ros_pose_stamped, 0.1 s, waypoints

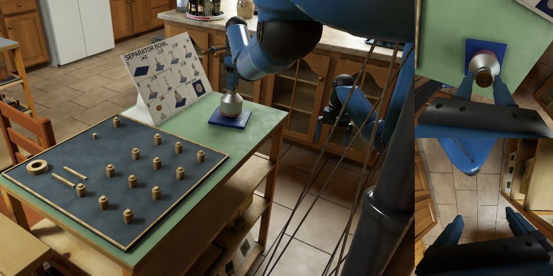R 361 -302 879, -2 1 -100, 75 66 -1, 94. L 663 -34 1035, 0 0 -100, 67 -74 -1, 44. Base. Camera -429 647 1579, 75 -40 -53, -45 -89 2
right_pose: {position: {x: 0.3605, y: -0.3020, z: 0.8790}, orientation: {x: -0.411, y: -0.912, z: 0.001, w: 0.011}}
right_gripper: {position: 0.0940}
left_pose: {position: {x: 0.6626, y: -0.0344, z: 1.0353}, orientation: {x: -0.933, y: -0.359, z: 0.002, w: 0.003}}
left_gripper: {position: 0.0437}
base: {forward: 0.0000, left: 0.0000, turn_left: 0.000}

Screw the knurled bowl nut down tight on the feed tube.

right_pose: {position: {x: 0.3609, y: -0.3024, z: 0.8781}, orientation: {x: -0.408, y: -0.913, z: 0.001, w: 0.013}}
left_pose: {position: {x: 0.6622, y: -0.0336, z: 1.0361}, orientation: {x: -0.881, y: -0.472, z: 0.003, w: 0.001}}
base: {forward: -0.0001, left: 0.0005, turn_left: -0.001}
